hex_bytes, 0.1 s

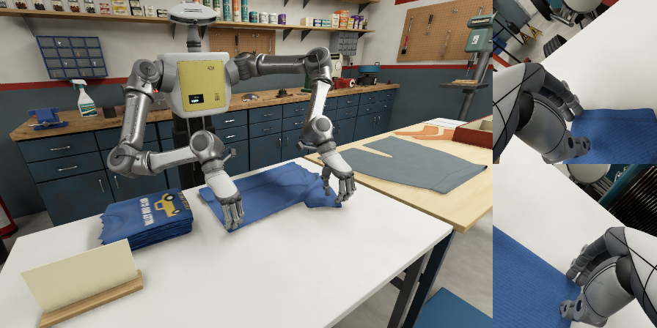R -57 423 556, 0 100 0, 51 0 -86, 30, tips 15 28 135, 25 74 135, 6 74 136, -11 74 131. L 281 420 665, 0 100 0, -51 0 86, 30, tips 15 -28 134, 25 -74 135, 7 -74 135, -11 -74 131. Base. Camera 450, -1 41 91, 100 3 0

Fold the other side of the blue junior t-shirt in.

801800819800800800B668008008008008008008008008008008008008017FD831800800800B58800800800800800800800800800800800800800800800
